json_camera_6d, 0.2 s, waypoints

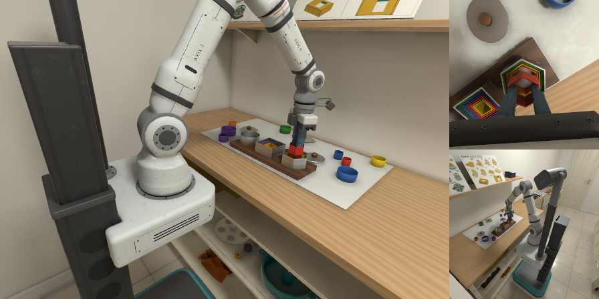R 256 -16 829, -4 90 43, 18 43 -89, 24. Base. Camera 433, 4 -90 -43
{"arm": {"position": [0.256, -0.016, 0.829], "rotation": [0.983, -0.039, 0.181, 0.180, 0.426, -0.886], "gripper": 0.024}, "base": [0.000, 0.000, 0.000]}

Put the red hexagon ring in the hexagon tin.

{"arm": {"position": [0.255, -0.006, 0.834], "rotation": [0.983, -0.038, 0.182, 0.180, 0.426, -0.887], "gripper": 0.027}, "base": [0.000, 0.000, -0.001]}
